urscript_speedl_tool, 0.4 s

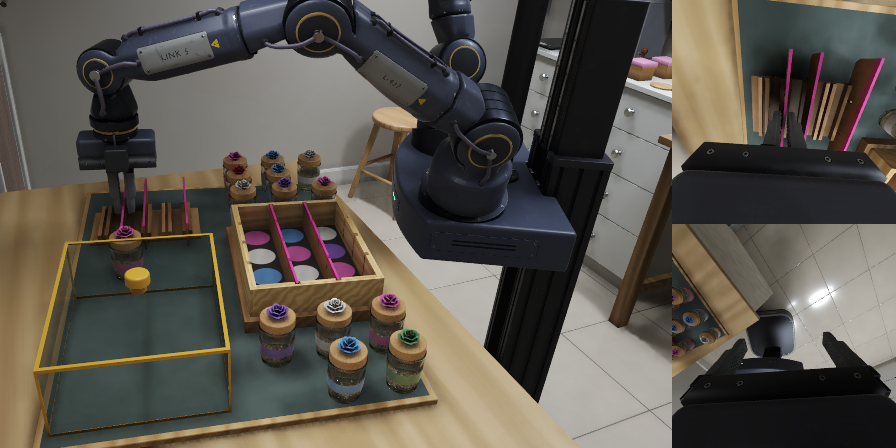R -67 261 1329, 0 100 0, 6 0 100, 110. L -310 471 871, 0 100 1, 97 0 24, 9. Base. Camera 1384, 3 48 87, 100 -7 0

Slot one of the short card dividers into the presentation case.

speedl(in_tool([0.000, 0.000, 0.000, 0.00, 0.00, 0.00]), a=5) # right
rq_move(0) # right
speedl(in_tool([0.001, 0.000, -0.006, 0.02, -0.01, 0.00]), a=5) # left
rq_move(255) # left
set_base([0.000, 0.000, 0.000])
